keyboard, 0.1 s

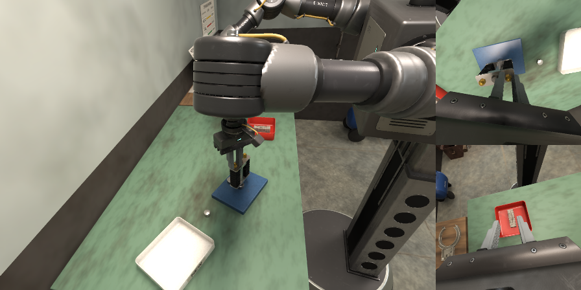R 116 458 908, 63 77 -13, -21 0 -98, 36. L 20 483 521, 0 100 0, -88 0 -47, 17. Camera 640, -4 62 79, 100 7 0

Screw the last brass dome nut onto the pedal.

-
